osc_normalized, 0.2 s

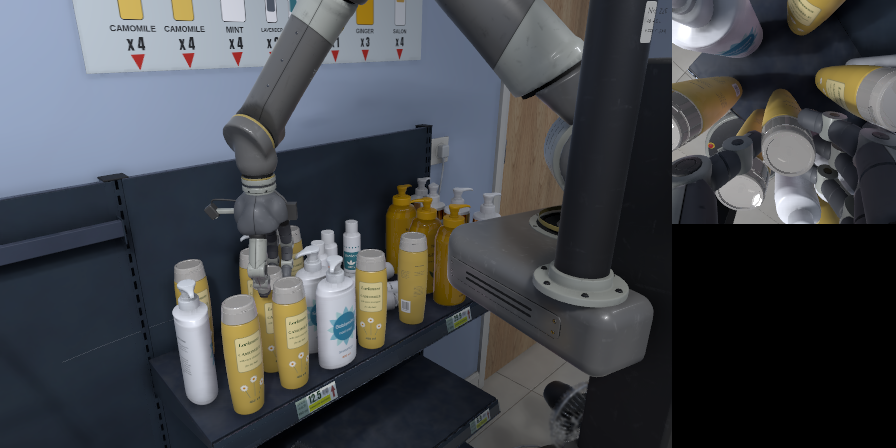R 444 359 205, 3 -2 -100, 87 -49 4, 48, tips 0 -33 175, 30 23 176, 0 39 179, -30 26 177. Base. Camera -368 568 601, 86 -38 -33, -41 -91 -3

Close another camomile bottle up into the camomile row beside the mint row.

[0.002, -0.001, -0.006, 0.000, 0.000, 0.000, 0.53, 0.000, -0.132, 0.038, 0.000, 0.038, 0.012, 0.000, 0.144, 0.032, 0.000, 0.050, 0.013, 0.000, 0.000, 0.000]
